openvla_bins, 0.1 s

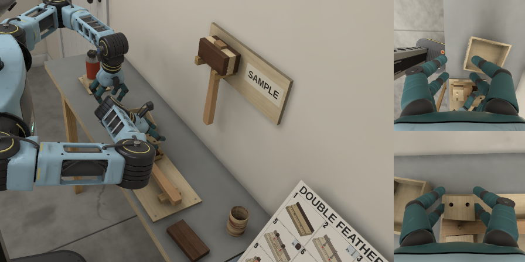R -143 17 1326, 49 35 80, 54 60 -59, 48, tips 19 -32 131, 19 32 131, -19 34 131, -19 -34 131. L -297 -113 1334, -24 63 74, 82 -27 50, 42, tips 19 29 131, 19 -29 131, -19 -29 131, -19 29 131. Base. Camera 954, 11 -77 -63

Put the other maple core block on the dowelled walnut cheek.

128 129 129 128 130 128 123 128 128 128 128 128 128 128 129 128 128 128 128 128 128 128 128 128 128 96 128 128 128 128 128 128 128 128 128 128 128 128 128 128 128
